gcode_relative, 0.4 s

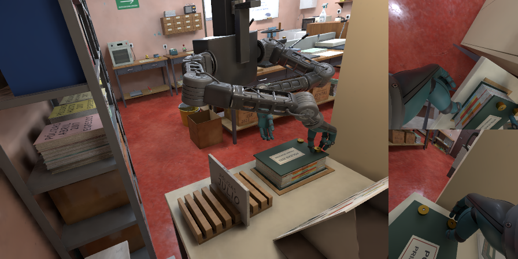R 565 -68 88, 0 -1 -100, 26 97 -1, 33, tips 15 23 124, 24 70 125, 6 71 125, -10 40 66. L 343 -54 60, 80 -55 -24, 20 -14 97, 41, tips 15 -19 124, 21 -74 125, 4 -75 125, -13 -75 121. Base. Camera 918 -785 569, -78 43 -45, 54 83 -12

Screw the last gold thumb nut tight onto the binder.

T1 G91 G1 X0.8 Y-0.5 Z-0.9 A0.2 B0.0 C40.6 S32.9
T2 G91 G1 X0.0 Y0.0 Z0.0 A0.0 B0.0 C0.0 S40.7
